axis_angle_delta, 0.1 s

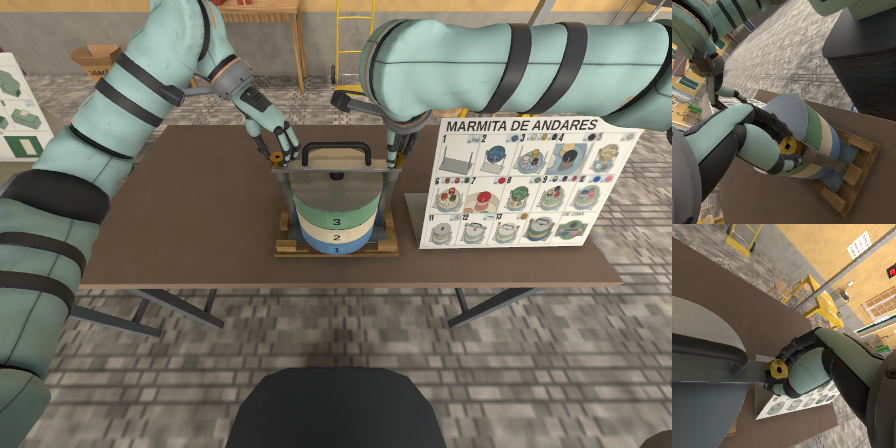R 528 -114 234, 0 -1 -100, 82 -57 0, 26, tips 14 19 105, 18 58 105, 3 57 104. L 525 112 236, 0 0 -100, 35 94 0, 25, tips 13 -21 104, 19 -58 106, 3 -58 105. Base. Head 0 43. Camera 182 1 507, 57 0 -82, 0 -100 0

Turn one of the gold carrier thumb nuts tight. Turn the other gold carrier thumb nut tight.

right position: -0.1 0.0 -0.1; rotation: 0.02 0.03 1.00 20.5; gripper: 2.9; thumb: -0.1 -0.2 0.0; index: 0.0 0.2 0.0; middle: 0.0 0.3 0.0
left position: 0.0 0.0 -0.1; rotation: 0.00 0.00 1.00 23.0; gripper: 2.8; thumb: 0.0 0.2 0.0; index: 0.0 -0.2 0.0; middle: 0.0 -0.2 0.0
base: 0.0 0.0 0.0
